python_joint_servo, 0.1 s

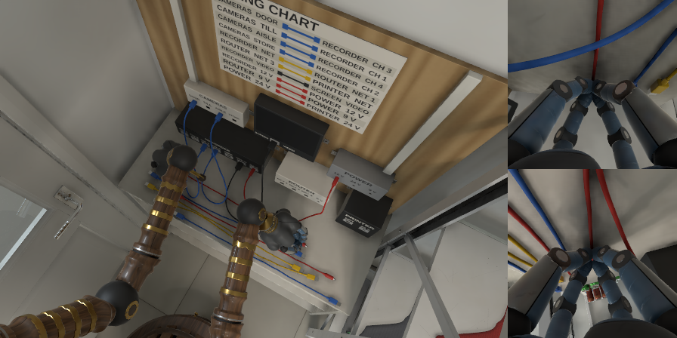R joints -32 19 16 80 -38 -96 65, 692 -180 27, 17 -52 -84, 55 -66 51, 4, tips 0 -11 180, 11 0 182, 0 12 181, -12 0 181. L joints -33 24 43 80 -45 -85 36, 719 353 31, 11 50 -86, -66 -61 -44, 0, tips 0 8 179, 10 1 180, 0 -10 180, -11 -1 180. Torso joints 530. Base. Camera 409 -166 1264, 33 17 -93, 48 -88 0
right.servo_j([-0.558, 0.334, 0.280, 1.393, -0.671, -1.669, 1.137])
right.gripper.move(0.004)
right.move_thumb(0.000, -0.011, 0.180)
right.move_index(0.011, 0.000, 0.182)
right.move_middle(0.000, 0.012, 0.181)
right.move_ring(-0.012, 0.000, 0.181)
left.servo_j([-0.567, 0.423, 0.751, 1.390, -0.780, -1.486, 0.623])
left.gripper.move(0.000)
left.move_thumb(0.000, 0.008, 0.179)
left.move_index(0.010, 0.001, 0.180)
left.move_middle(0.000, -0.010, 0.180)
left.move_ring(-0.011, -0.001, 0.180)
torso.move(0.530)
base.move(0.000, 0.000, 0.000)

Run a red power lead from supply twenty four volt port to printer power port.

right.gripper.move(0.000)
right.move_thumb(0.000, -0.005, 0.177)
right.move_index(0.002, 0.000, 0.177)
right.move_middle(0.000, 0.003, 0.177)
right.move_ring(-0.003, 0.000, 0.177)
left.move_thumb(0.000, -0.008, 0.169)
left.move_index(-0.015, 0.000, 0.163)
left.move_middle(0.000, 0.015, 0.164)
left.move_ring(0.015, 0.000, 0.163)
